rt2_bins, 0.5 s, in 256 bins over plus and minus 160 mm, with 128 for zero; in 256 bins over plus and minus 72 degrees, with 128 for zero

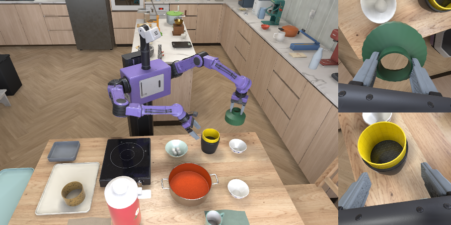R 578 74 156, 48 47 -74, 72 -69 3, 94. L 631 345 253, 1 0 -100, -86 -50 0, 57. Base. Camera 1366 -676 1158, -65 44 -62, 55 84 1

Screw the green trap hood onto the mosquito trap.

0 130 141 73 145 114 129 1 125 40 122 127 128 146 128 128 128 128
